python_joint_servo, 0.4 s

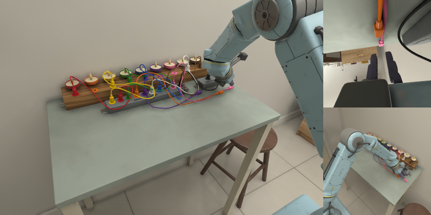R joints -10 39 -21 101 -64 46 -78, 607 -176 837, 15 -70 -70, 98 20 0, 18. Torso joints 374. Base. Camera 91 419 1244, 71 -38 -60, -45 -89 2
arm.servo_j([-0.174, 0.673, -0.368, 1.762, -1.111, 0.800, -1.370])
arm.gripper.move(0.018)
torso.move(0.374)
base.move(0.000, 0.000, 0.000)

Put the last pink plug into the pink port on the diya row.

arm.servo_j([-0.247, 0.684, -0.426, 1.796, -1.193, 0.800, -1.278])
